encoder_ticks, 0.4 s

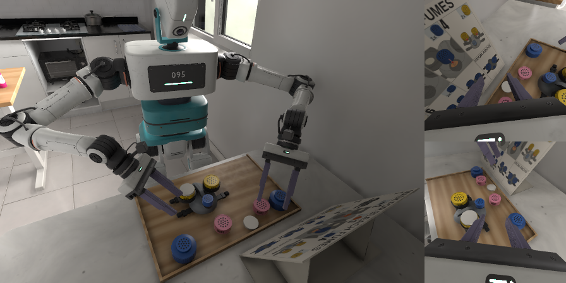R joints 55 58 -65 119 -102 48 -9, 468 -91 112, 33 64 -69, 89 -46 0, 60. L joints 72 59 -75 106 -103 52 8, 573 186 143, 50 -42 -75, -63 -77 1, 66. Torso joints 291. Base. Camera 898 -150 673, -74 29 -60, 33 94 5
2668,2710,1313,3403,888,2595,1951,60,2871,2717,1200,3254,873,2639,2141,66,291,0,0,2048

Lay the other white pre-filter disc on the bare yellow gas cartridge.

2657,2708,1314,3356,906,2579,1910,60,2816,2618,1152,3362,528,2790,2633,66,291,0,0,2048
